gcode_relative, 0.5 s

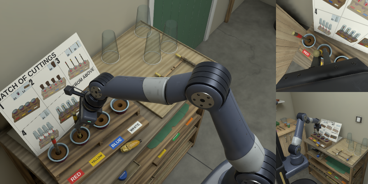R 599 270 178, 30 36 -88, 76 -65 0, 11. Base. Camera 29 550 1139, 43 -44 -79, -71 -71 1

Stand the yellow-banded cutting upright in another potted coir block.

G91 G1 X0.4 Y0.0 Z-34.4 A0.0 B0.0 C0.0 S0.2
